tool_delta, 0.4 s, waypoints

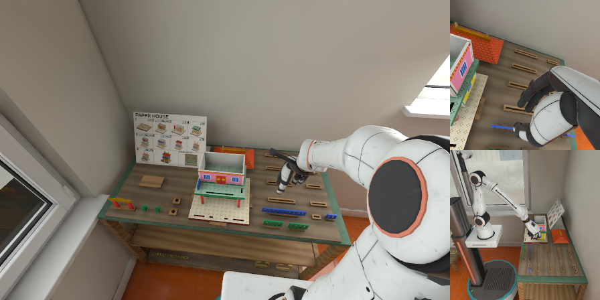R 236 668 471, -22 96 -15, 40 23 89, 32, tips 21 40 177, 34 93 178, 9 93 178, -14 57 93, -30 55 84. Base. Camera 1615, 0 70 72, 100 0 0

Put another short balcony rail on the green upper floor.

R360555522495502487499t500500500i500500500m500499500r500500500l500500500 B500500500
